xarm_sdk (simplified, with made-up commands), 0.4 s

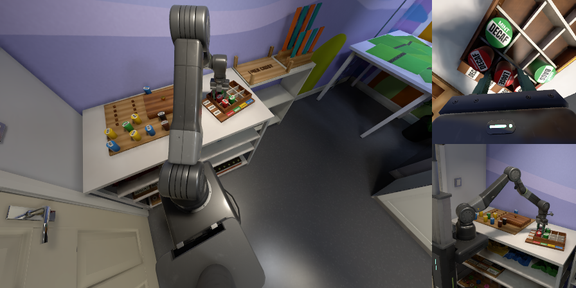R 549 -380 67, -1 0 -100, -55 -84 0, 58. Base. Camera -107 -32 720, 46 -23 -86, -44 -90 0
arm.set_servo_cartesian([548.5, -380.0, 67.1, 179.9, 0.3, -33.4])
arm.set_gripper_position(450)
base.move(0.0, 0.0, 0.0)

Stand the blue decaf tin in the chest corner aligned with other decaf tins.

arm.set_servo_cartesian([547.9, -379.2, 82.4, 179.9, 0.3, -33.4])
